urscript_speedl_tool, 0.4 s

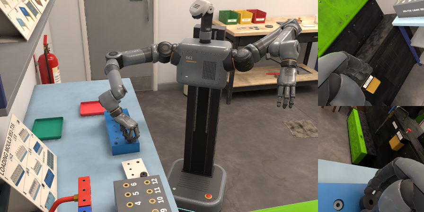R -134 849 1293, -2 100 0, 92 1 -39, 24, tips 17 27 123, 25 68 125, 6 67 124, -13 40 62. L 536 597 1229, 0 100 1, 22 -1 97, 96, tips 17 13 122, 29 -106 123, 6 -107 125, -18 -107 121. Base. Camera 928, 0 46 89, 100 -1 0

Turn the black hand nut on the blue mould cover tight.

speedl(in_tool([-0.001, 0.001, 0.000, 0.01, 0.01, 1.60]), a=5) # right
rq_move(230) # right
set_thumb([0.000, 0.000, 0.000]) # right
set_index([0.000, 0.000, 0.000]) # right
set_middle([0.000, 0.000, 0.000]) # right
set_ring([0.000, 0.003, -0.008]) # right
speedl(in_tool([0.000, 0.000, 0.000, 0.00, 0.00, 0.00]), a=5) # left
rq_move(0) # left
set_thumb([0.000, 0.000, 0.000]) # left
set_index([0.000, 0.000, 0.000]) # left
set_middle([0.000, 0.000, 0.000]) # left
set_ring([0.000, 0.000, 0.000]) # left
set_base([0.000, 0.000, 0.000])
